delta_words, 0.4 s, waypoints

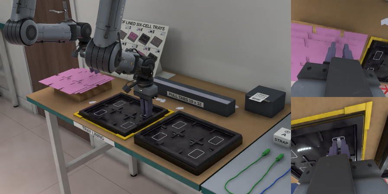R -41 718 1382, 0 100 0, 71 0 -71, 12. L -284 631 1682, 14 98 15, 71 0 -70, 24. Base. Camera 732, -3 42 90, 100 7 0

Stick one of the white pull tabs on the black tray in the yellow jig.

R right 7 up 17 away 1 tipaway 0 open 15 L left 1 B500500500
